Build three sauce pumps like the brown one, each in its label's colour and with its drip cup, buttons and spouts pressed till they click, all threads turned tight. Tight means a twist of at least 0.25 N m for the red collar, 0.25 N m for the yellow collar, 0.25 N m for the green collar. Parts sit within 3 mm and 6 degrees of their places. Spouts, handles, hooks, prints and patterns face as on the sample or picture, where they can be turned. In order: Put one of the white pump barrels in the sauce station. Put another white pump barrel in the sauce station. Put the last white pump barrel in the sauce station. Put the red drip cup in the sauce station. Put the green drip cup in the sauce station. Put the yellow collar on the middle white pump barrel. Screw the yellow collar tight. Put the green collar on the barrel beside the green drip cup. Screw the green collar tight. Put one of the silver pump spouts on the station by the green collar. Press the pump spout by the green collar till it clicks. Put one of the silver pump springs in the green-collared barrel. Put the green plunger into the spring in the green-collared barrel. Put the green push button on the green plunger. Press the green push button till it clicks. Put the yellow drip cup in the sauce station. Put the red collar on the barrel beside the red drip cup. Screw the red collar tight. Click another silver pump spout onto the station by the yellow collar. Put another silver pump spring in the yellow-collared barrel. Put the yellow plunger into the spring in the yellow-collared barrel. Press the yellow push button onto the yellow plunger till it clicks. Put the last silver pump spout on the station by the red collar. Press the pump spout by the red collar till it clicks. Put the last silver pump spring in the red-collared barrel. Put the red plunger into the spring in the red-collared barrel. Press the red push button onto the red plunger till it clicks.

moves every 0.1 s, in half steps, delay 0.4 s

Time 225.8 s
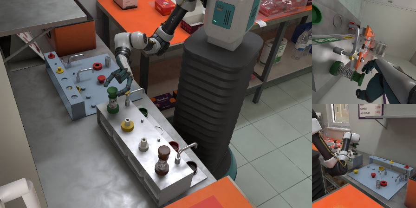C542 R469708495441542431577503436054t515513624i524581625m506583625r490541562l479539556e518718600

hold
Rr500499501
Rr500499501
hold
hold
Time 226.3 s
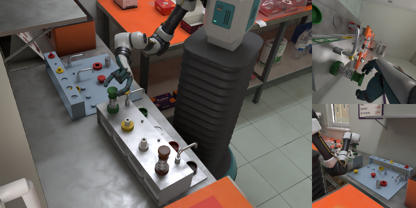C542 R469708495441542431577503436054t515512624i524581625m506581625r490540566l478539560e518718600

R502484499
R502472499
R502464499500502500500
R502464501499504498500
R503466503500512492500
R501468504500520485500
R499468504501526481500
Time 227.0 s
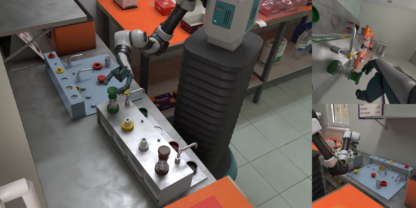C542 R469704495440542432576503435054t515512624i524581625m506581625r490540566l478539560e516717599

R498468507500530477500
R498470509499530475500
R498472509497530474500
R496474509497530474500
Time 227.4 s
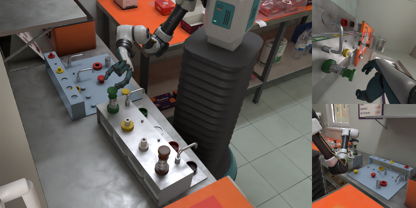C542 R468698496437548439568497427054t515512624i524581625m506581625r490540566l478539560e517718595

R496478509497530474500
R497480511499532473500
R496480516499532475500
R493480525498532478500
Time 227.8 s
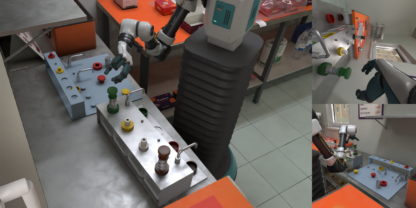C542 R467693498435559452549485414054t515512624i524581625m506581625r490540566l478539560e520718588

R487480535498532478500
R482482547500530477500
R479484552500528479500
R483494549499522484500
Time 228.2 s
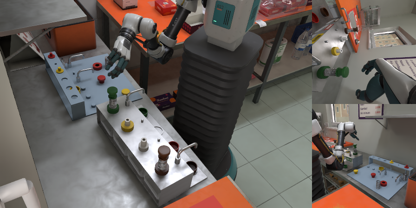C542 R465690502438570466525477406054t515512624i524581625m506581625r490540566l478539560e521718581

R488502537499516488500
R495504520500510494500
R502500506
hold
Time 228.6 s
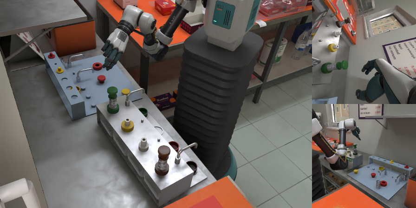C542 R461688512443579477503474403054t515512624i524581625m506581625r490540566l478539560e513715589

hold
hold
hold
B500500501
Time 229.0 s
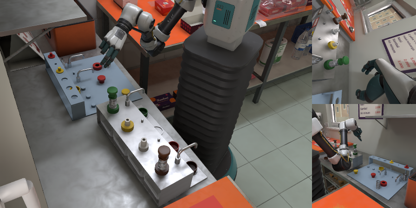C542 R460689515445581480498474403054t515512624i524581625m506581625r490540566l478539560e511714593

B503503511
B507509528
R503498495500500500500 B511515546
R505498488 B514518556
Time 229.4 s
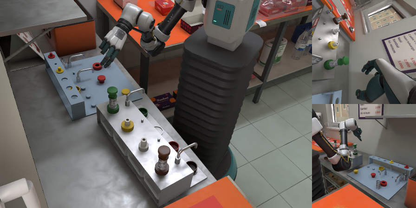C542 R460689515445581480498474403054t515512624i524581625m506581625r490540566l478539560e511714593

B515519558
B513517551
B508512536
B503505516
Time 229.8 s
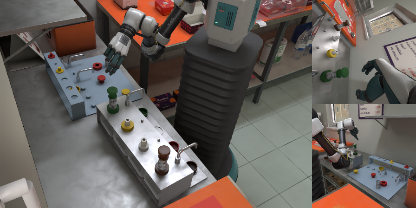C542 R470689495447581473509474404053t515512624i524581625m506581625r490540566l478539560e512714577

hold
hold
hold
hold
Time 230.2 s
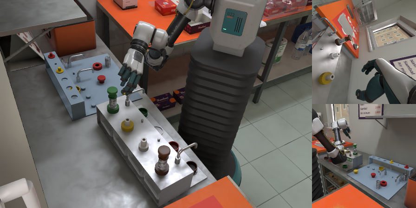C542 R482689474451581468520475405053t515512624i524581625m506581625r490540566l478539560e513714563

hold
hold
hold
hold
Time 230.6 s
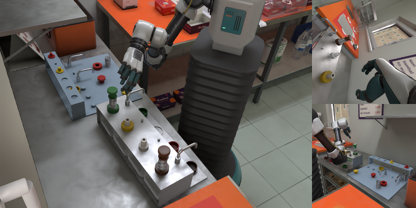C542 R481689476451581468519474405053t515512624i524581625m506581625r490540566l478539560e514714563

R496500507503500495500t500506500i500495500m500495500
R489504513509498487500
R483508521515498479500i500495500m500495500
R477510529518498474500t500504500i500496500m500496500
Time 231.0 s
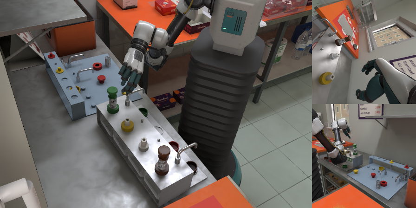C542 R481689476451581468519474405053t515512624i524581625m506581625r490540566l478539560e514714563

R477510529518498470500i500496500m500496500
R479510527520496469500t500503500i500496500m500496500
R480512524520496469500t500503500i500496500m500496500
R478514525518496470500t500503500m500496500
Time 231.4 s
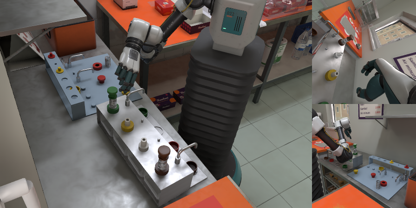C542 R478691480461589475518480404041t515518624i524575625m506575625r490540566l478539560e499705573

R473520530518498470500t500503500i500497500m500496500
R471526535518500470500t500503500i500497500m500496500
R476528532514500477500t500503500i500497500m500496500
R482524524510498485500t500503500i500497500m500496500
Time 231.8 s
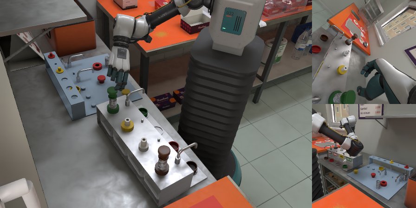C542 R474695486482598488517491402032t515522624i524570625m506569625r490540566l478539560e484687585

R493514512506498492500t500498500i500497500m500496500
Ri500497500m500496500
Ri500497500m500496500
Ri500497500m500496500
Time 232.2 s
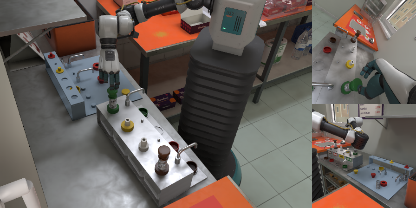C542 R469701493499600499516499401025t515525624i524566625m506564625r490540566l478539560e479676592

Ri500497500m500496500
Ri500502500m500496500
R501498498m500495500
Rm500495500
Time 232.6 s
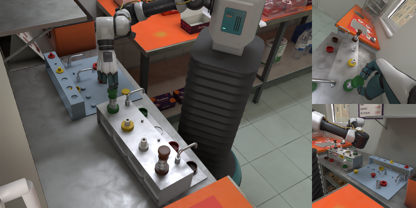C542 R468702494500600500517500401023t515523624i524562625m506559625r490540566l478539560e479676592

R501498498m500495500
R501498498t501509499i499497500m500498499l501500499
Rt500505500i500497500m500498500l501500500
Rt500505500i500497500
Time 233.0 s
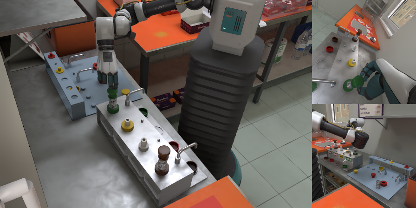C542 R468702493500600500517500401021t515523624i524564625m506553625r490540566l478539560e479676591

Rt499503501i500497501
Rt500504500i500496500
Rt500505500i500495500
Rt500505500i500494500
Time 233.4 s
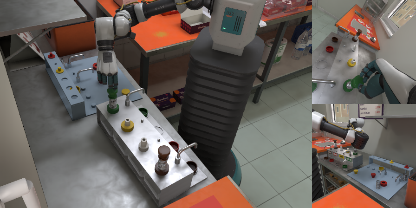C542 R468702493500600500517500401012t515528624i524561625m506550625r490540566l479539559e480677591

Rt500504500i500495500
Rt500504500i500494500
Rt500504500
Rt500504500
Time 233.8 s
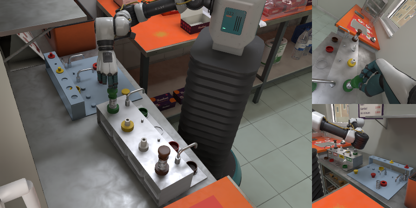C542 R468702493500600500517500401003t515534624i524555626m506550625r490540566l479539559e480677591

Rt500504500
Rt500504500
Rt500506498i499497498m500497498
Rt502518493i497491496m499492495r500500498l500500498
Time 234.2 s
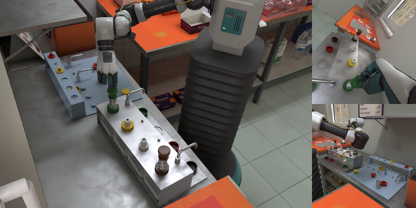C542 R468702493500600500517500401000t515538624i524550626m506550625r490540566l479539559e480677591

Rt501515494i498493497m500493496r500500497l501500497
R502500499t501505498i499497499m500498499r500500497
R504510499t500501499i500499499m501500500r500500497l501500497
R504518499t500501500r500500497
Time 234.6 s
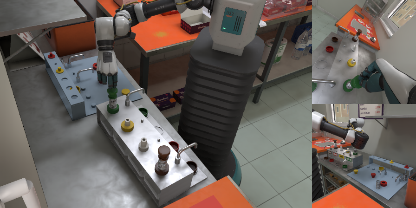C542 R468702493500600500517500401000t515542624i524549625m506549624r490540565l479539559e480677591

R504518499i500499500m500499500r500501498l500500498
R502514499t500502499l500501499
R502520499t501510496i498495498m499495497
R502526499t502520492i497490496m499491495r500501499
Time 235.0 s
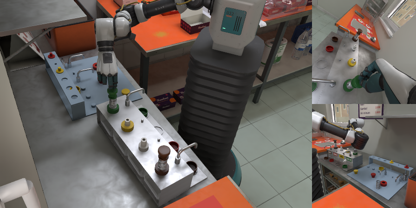C542 R468704493500600500517500401000t515541624i524550625m506550625r490540561l479539555e480678591

R499532498t503526488i496487494m499488493r500501498l500501499
R499534498r500501497l500501498
R500534500m499490494
Ri495491496r499501498l500500498
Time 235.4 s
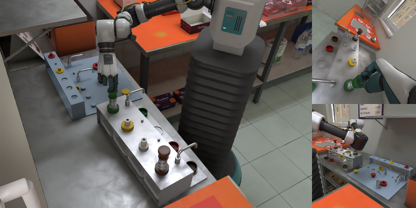C542 R469705493499600499517499401000t515542623i524549625m506548624r490541560l479540554e481679591

hold
Rr500501499
Ri498490495r500501499l500501499
R497518503
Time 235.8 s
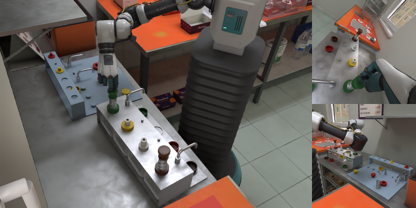C542 R469705493499600498517498401000t515545622i524546624m506547624r490542557l479541552e481680591

R499500502
R501494502504500499500i495492496
Ri495492496
Ri495490495
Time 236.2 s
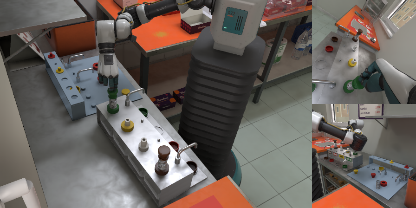C542 R469705493500600498517498401000t515546622i525546624m506547624r490543556l478542551e481679591

hold
hold
Ri497486494
Rt503518490i499487494m499491495r500500499
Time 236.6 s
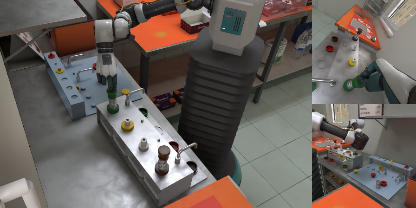C542 R468704493500600500517500401000t515547622i524549625m506547624r490543556l478542551e480678591

R501488498500502500500t502510494i502490496m498496497r500501498l500501498
R499476498498506501500t501501498i502495498m500501500r500501498
R491474496494516502500t500494501i499502501m502504502l500500499
R481480493492528502500t499494501i500501501r500499502l501498502
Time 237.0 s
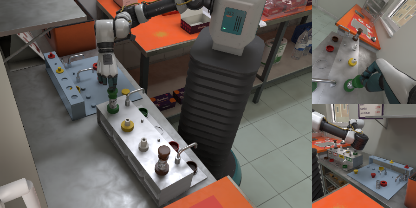C542 R468704493500600500517500401000t514547622i521552626m505547624r490543556l478542551e480678591

R474488489488534503500r500498504l501498504
R466492485487534504500t499496501r500498504l501498504
R460500482486534502500r500499503l501499503
R455506480485534500500r500500502
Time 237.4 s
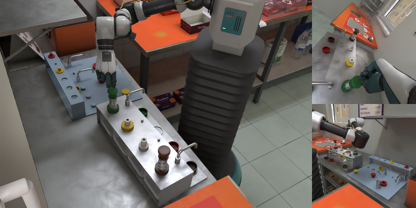C542 R466701492499600497506497400000t515545621i525551626m505548624r490543555l478542549e479674593

R452516476485534498500l500500501
R443526475485534498500l500500501
R433536477487534498500
R422544483487534499500
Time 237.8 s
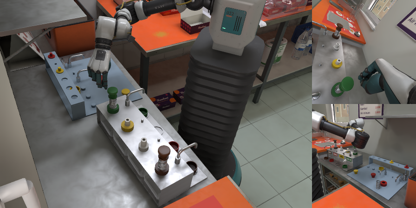C542 R458700489497599488482487402000t516544621i525551626m505548624r490542559l479540554e480677594

R415546499486536502500m499503502
R412544519486534502500
R415538545485534500500
R423530566486534496500
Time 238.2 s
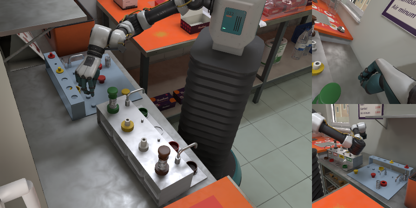C542 R444708484495598479459479411000t516544621i525551626m505548624r490542560l478540555e486690586

R433526579488532489500t501506497i498496498m500496497r500499501
R441524585489532484500t502516493i497491496m500491494r500499500
R448526588489532482500t503520490i496490495m501489493r500501498l500501498
R456528585491528482500t502511495i498496498m501495497r500501497
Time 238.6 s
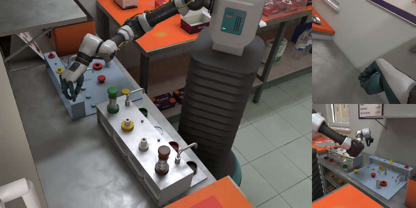C542 R426716491491595471439472426000t514542622i525550626m504551626r490542560l478540555e486688592

R465530573493522483500t502501499i500502500m502500500l500501498
R476526553494516487500t501496502i502504502m502502502r500501497l500501498
R489516528496510493500t501497501r499501499l501500499
R499504511499504498500r500500501l501499501
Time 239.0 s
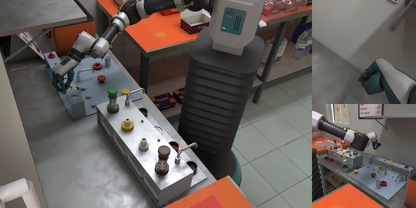C542 R414722508495594466422475443000t513545620i523546624m503548623r490542558l478541553e482673605

Rt500498500i501502501r500499503l501499502
Rl500499502
Rr500499502
Rt500502500i499499500m500499499l500500501
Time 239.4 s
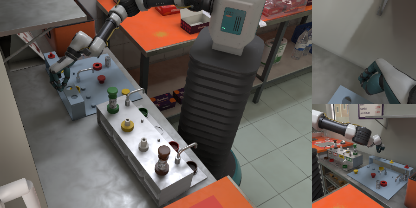C542 R410727515499593463416479450000t514542621i524548625m505550625r490543557l479541552e481668607

Rt501512495i498493497m500494496
R505496503t502521490i496488494m500489493r500501499l501500500
Rt501516493i497492496m500492495r500501497l501501498
Rt501507497i499499499m499497498
Rt500497501i500504501m498501501r499501497l500501498
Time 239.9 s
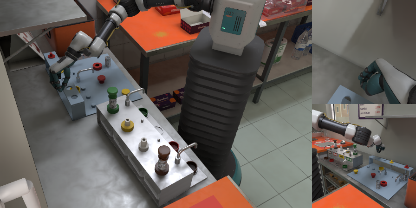C542 R410727515498593464416479450000t514542621i524550626m505549625r490541560l478540554e481668607

Rt500495501m500501501
Ri500501501r500500501l500500501
Rr500499502l500499502 B501502499
Rt500501500i500498499m500499499r500499503 B504510494
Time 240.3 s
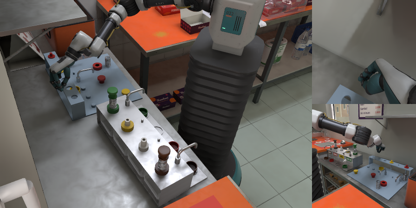C542 R411727515498593464416479450000t514545620i524548625m504549624r490542557l479541552e481667607

Rt499493502i500501500m501502501r500498508l501498507 B508522487
Rl501498506 B513536479
R515490494t500495502m501501501 B518547472
B522555467
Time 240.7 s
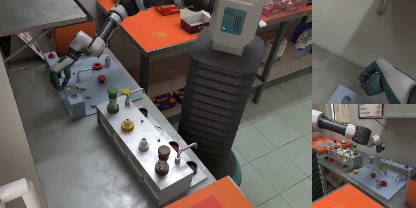C542 R411727515498593464416479450000t514541621i524550626m504550625r490542558l478541553e482667607

B523558465
R503498503t501499501 B524559464
Rt502507498i498495498m500495497r500500499l500500499 B523557465
R499500504t503518493i497490496m499490494r500500497l500500498 B520552469
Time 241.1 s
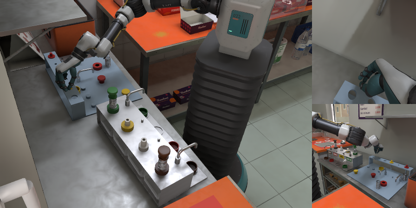C542 R420726516496593464413479456001t514535623i524551626m506551626r490540566l479539559e499667602

R499500502t503524489i496487494m499488492l501500497 B516543474
Rt502519492i497490496m500491495r500500497l501501497 B512532480
Rt501508497i498495498m500496498r500500497 B507519488
Rt500499500i499499499m500501500r500500497l501500498
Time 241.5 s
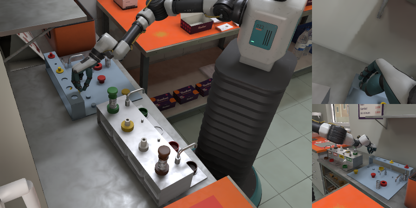C542 R436726516492593465409479465000t515538623i523548625m506548624r490540565l479539559e522666594

Rt500495501i500502500m501503501r500500497l500500498
Rm500503501l500500498
Rr500501499l500501499
Rt500501500i499499500m500499500r500502500l500501500
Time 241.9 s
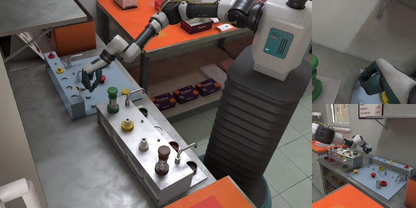C542 R443726515490593465407479469000t515542621i524548625m505546623r490540561l479540555e531667590

R509492493t501512496i498494498m500494497
Rt502522491i497489495m499490494
Rr499501498l500501498
Rt501510496i498495498m498496498
